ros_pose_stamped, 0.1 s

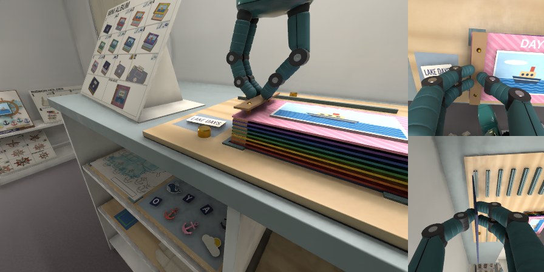R 568 -518 1054, 10 23 -97, -91 41 0, 0, tips 0 -7 144, 12 7 145, -12 7 146. L 442 -2 859, -1 0 -100, -40 -92 0, 2, tips 0 10 145, 12 -10 147, -12 -10 147. Base. Head 13 25. Camera 179 21 897, 88 21 -42, 23 -97 0
right_pose: {position: {x: 0.5683, y: -0.5180, z: 1.0537}, orientation: {x: -0.539, y: 0.833, z: 0.069, w: 0.103}}
right_gripper: {position: 0.0000}
right_thumb: {thumb_x: 0.0000, thumb_y: -0.0071, thumb_z: 0.1442}
right_index: {index_x: 0.0115, index_y: 0.0068, index_z: 0.1455}
right_middle: {middle_x: -0.0115, middle_y: 0.0066, middle_z: 0.1458}
left_pose: {position: {x: 0.4424, y: -0.0016, z: 0.8586}, orientation: {x: 0.979, y: -0.206, z: -0.003, w: 0.002}}
left_gripper: {position: 0.0024}
left_thumb: {thumb_x: 0.0000, thumb_y: 0.0095, thumb_z: 0.1454}
left_index: {index_x: 0.0115, index_y: -0.0099, index_z: 0.1467}
left_middle: {middle_x: -0.0115, middle_y: -0.0101, middle_z: 0.1468}
base: {forward: 0.0000, left: 0.0000, turn_left: 0.000}
head: {pan: 0.232, tilt: 0.434}

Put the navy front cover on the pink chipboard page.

right_pose: {position: {x: 0.5684, y: -0.5180, z: 1.0537}, orientation: {x: -0.538, y: 0.833, z: 0.069, w: 0.103}}
right_thumb: {thumb_x: 0.0000, thumb_y: 0.0165, thumb_z: 0.1296}
right_index: {index_x: 0.0115, index_y: -0.0111, index_z: 0.1359}
right_middle: {middle_x: -0.0115, middle_y: -0.0125, middle_z: 0.1358}
left_pose: {position: {x: 0.4424, y: -0.0016, z: 0.8539}, orientation: {x: 0.979, y: -0.205, z: -0.003, w: 0.002}}
left_gripper: {position: 0.0000}
left_thumb: {thumb_x: 0.0000, thumb_y: 0.0041, thumb_z: 0.1431}
left_index: {index_x: 0.0115, index_y: -0.0058, index_z: 0.1450}
left_middle: {middle_x: -0.0115, middle_y: -0.0064, middle_z: 0.1451}
